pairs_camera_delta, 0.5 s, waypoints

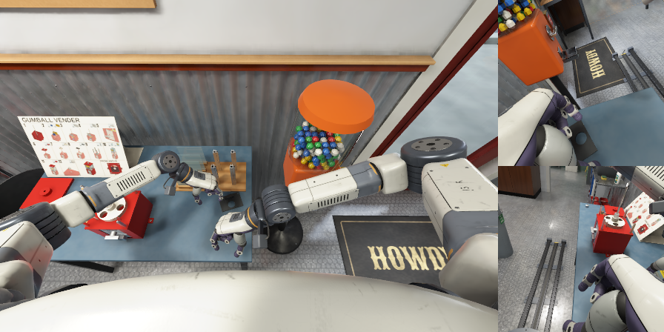R -63 238 569, -14 86 49, -96 -24 15, 28, tips 15 17 125, 15 76 126, 7 43 74, -10 40 66, -21 39 60. L -147 129 757, 6 75 66, -98 15 -9, 40, tips 15 -9 124, 15 -85 125, 6 -43 75, -10 -40 66, -22 -39 59. Base. Head 0 56. Camera 864, 0 -56 -83

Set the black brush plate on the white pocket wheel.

R: position x=+0 y=+0 z=+0 rotation rx=+0.0 ry=+0.0 rz=+0.0 grip=-1 thumb thumb_x=+0 thumb_y=+0 thumb_z=+0 index index_x=+0 index_y=+0 index_z=+0 middle middle_x=+0 middle_y=+0 middle_z=+0 ring ring_x=+0 ring_y=+0 ring_z=+0 little little_x=+0 little_y=+0 little_z=-1 | L: position x=+54 y=-10 z=+137 rotation rx=+8.4 ry=-6.7 rz=-5.1 grip=+1 thumb thumb_x=+0 thumb_y=+0 thumb_z=+0 index index_x=+0 index_y=+0 index_z=+0 middle middle_x=+0 middle_y=+0 middle_z=+0 ring ring_x=+0 ring_y=+0 ring_z=+0 little little_x=+0 little_y=+0 little_z=-1 | base forward=+0 left=+0 turn_left=+0.0 | head pan=-0.1 tilt=+0.0
